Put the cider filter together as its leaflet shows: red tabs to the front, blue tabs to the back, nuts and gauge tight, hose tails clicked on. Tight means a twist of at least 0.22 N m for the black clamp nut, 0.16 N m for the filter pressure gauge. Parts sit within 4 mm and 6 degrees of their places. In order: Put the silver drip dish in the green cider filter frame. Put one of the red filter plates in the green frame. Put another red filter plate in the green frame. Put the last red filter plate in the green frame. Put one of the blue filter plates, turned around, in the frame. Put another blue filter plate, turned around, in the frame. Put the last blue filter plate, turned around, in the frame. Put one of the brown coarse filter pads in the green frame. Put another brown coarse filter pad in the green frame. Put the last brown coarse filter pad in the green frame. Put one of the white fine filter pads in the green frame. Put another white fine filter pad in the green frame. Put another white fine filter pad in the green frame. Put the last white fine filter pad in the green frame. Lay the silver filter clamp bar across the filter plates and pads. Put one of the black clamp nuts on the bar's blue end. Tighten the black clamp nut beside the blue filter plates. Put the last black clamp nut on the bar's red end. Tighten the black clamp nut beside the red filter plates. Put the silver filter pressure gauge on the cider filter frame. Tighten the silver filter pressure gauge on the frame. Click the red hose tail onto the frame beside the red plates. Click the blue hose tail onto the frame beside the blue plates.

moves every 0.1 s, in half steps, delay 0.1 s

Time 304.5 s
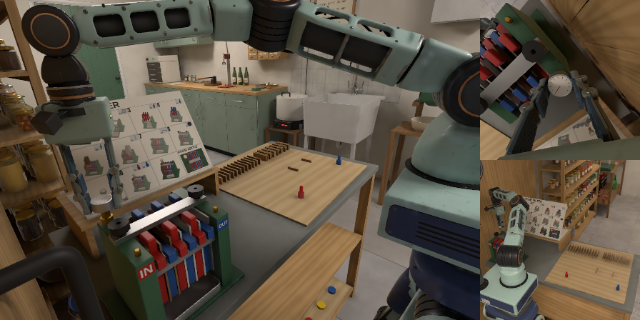C522 R434561353500600500406500465038e516486384

R500502500500588500500e500494494
R500502500500608500500
R500502500500612500500
R500502500500610500500e499488489
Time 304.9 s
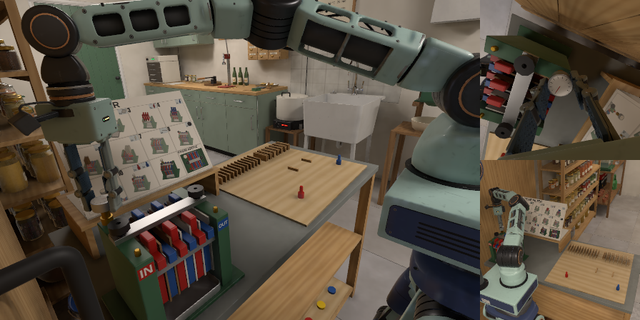C522 R434561353500600500404500529038e516484382

R500502500500610500500
R500502500500612500500
R500502500500610500500e501490490
R500502500500610500500
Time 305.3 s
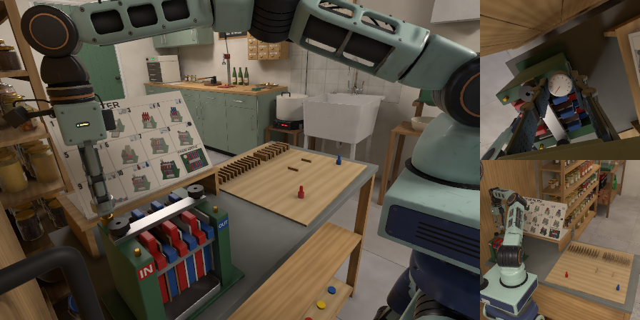C522 R434561353500600500457500590038e517481380

R502502501500612500500
R502502501500610500500
R503502499501610498500e500494487
R503502499501610498500
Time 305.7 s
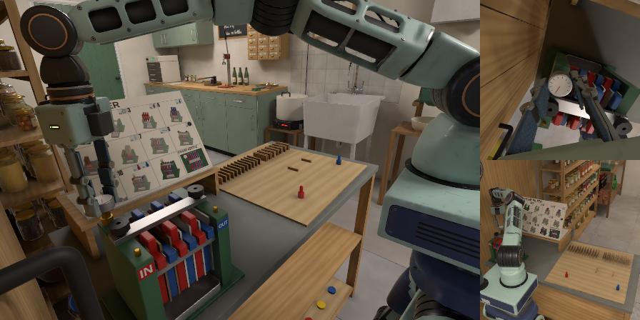C522 R434561353500600500538499593038e517479377

R503502499500612500500
R503502499500610500500
R503502499500610500500
R501502498500610500500e500494487
